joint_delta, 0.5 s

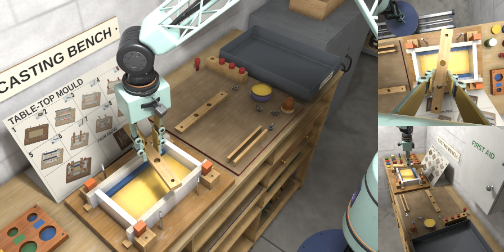R joints -39 35 95 -1 51 56, 647 501 193, 0 -1 -100, 28 96 -1, 34. Torso joints 131. Camera 85 977 996, 47 -54 -70, -76 -65 0

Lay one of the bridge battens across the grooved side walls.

R453543426510524396494
